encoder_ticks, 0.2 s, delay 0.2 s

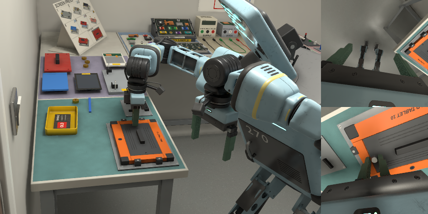R joints -23 94 63 128 96 -94 -109, 374 -399 41, 1 0 -100, 48 87 0, 20. L joints 148 19 -87 100 -64 97 -97, 431 34 192, 0 0 -100, 0 -100 0, 110. Torso joints 334. Base. Camera 1082 621 713, -56 -70 -44, -80 59 8
1785,3118,2761,3508,3143,978,807,20,3732,2264,1063,3181,1324,3152,945,110,334,0,0,2048

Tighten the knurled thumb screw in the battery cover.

1807,3119,2736,3506,3146,980,426,10,3732,2264,1063,3181,1324,3153,945,110,334,0,0,2048
